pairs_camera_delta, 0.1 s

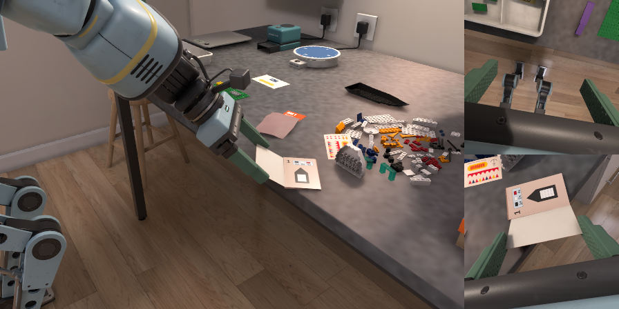R 50 7 636, 71 63 32, -10 53 -84, 92. L -257 -405 943, 0 86 52, 59 42 -69, 110. Camera 365, 0 -86 -52

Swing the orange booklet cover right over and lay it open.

R: position x=+0 y=+0 z=-1 rotation rx=-0.1 ry=+0.2 rz=-0.2 grip=-1
